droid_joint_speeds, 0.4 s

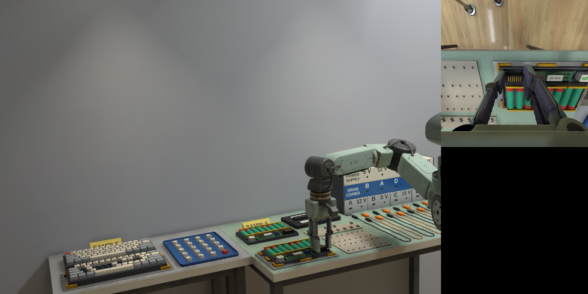R joints 34 104 -79 124 -72 91 -74, 559 197 845, 0 0 -100, 26 97 0, 35. Torso joints 562. Camera -548 1328 1453, 81 -56 -18, -58 -82 -6

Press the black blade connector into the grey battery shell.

[0.00, -0.02, -0.04, 0.01, -0.04, -0.02, 0.01, 0.78, -0.001]
